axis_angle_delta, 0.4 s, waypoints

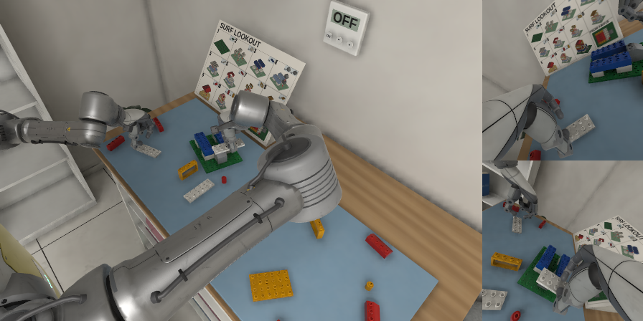R 685 44 908, -1 -1 -100, 45 89 -1, 6, tips 17 35 122, 19 66 124, 7 48 68, -11 47 60. L 551 298 857, 1 0 -100, -96 -28 -1, 11, tips 16 -31 122, 18 -70 124, 7 -47 80, -11 -44 72. Base. Camera 182 -453 1585, 51 46 -73, 66 -75 0

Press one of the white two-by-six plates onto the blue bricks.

right position: 2.2 8.6 -0.7; rotation: 0.21 -0.28 0.94 1.8; gripper: 0.0; thumb: 0.1 1.0 -0.4; index: 0.2 -1.1 -0.5; middle: 0.0 0.0 0.0; ring: 0.0 0.0 0.0
left position: 0.0 0.0 0.0; rotation: -0.97 0.06 -0.23 0.1; gripper: 1.1; thumb: 0.0 0.0 0.0; index: 0.0 0.0 0.0; middle: 0.0 0.0 0.1; ring: 0.0 0.0 0.0
base: 0.0 0.0 0.0
